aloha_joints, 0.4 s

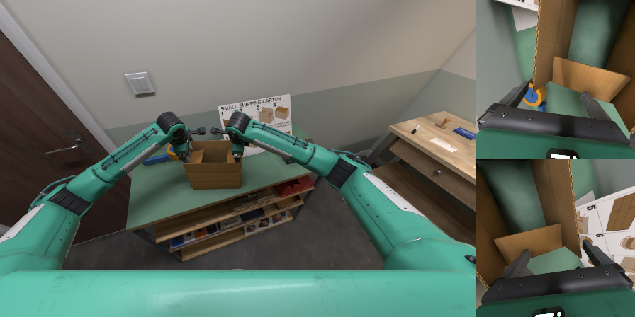R joints 64 15 -69 92 44 -94 -23, 647 4 173, 37 1 -93, 93 -1 37, 109. L joints 51 39 -52 103 47 -93 -42, 647 228 170, 35 0 -94, -94 -1 -35, 109. Torso joints 751. Base. Head 0 48. Camera 132 2 690, 67 0 -74, 0 -100 0
[0.896, 0.679, -0.901, 1.800, 0.824, -1.619, -0.728, 0.99, 1.113, 0.256, -1.213, 1.601, 0.774, -1.644, -0.397, 0.99, 0.751, 0.000, 0.000, 0.000, 0.000, 0.838]

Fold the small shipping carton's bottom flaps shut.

[0.868, 0.692, -0.907, 1.829, 0.800, -1.596, -0.708, 0.76, 1.094, 0.266, -1.229, 1.626, 0.751, -1.642, -0.381, 0.76, 0.750, 0.000, 0.000, 0.000, 0.000, 0.838]
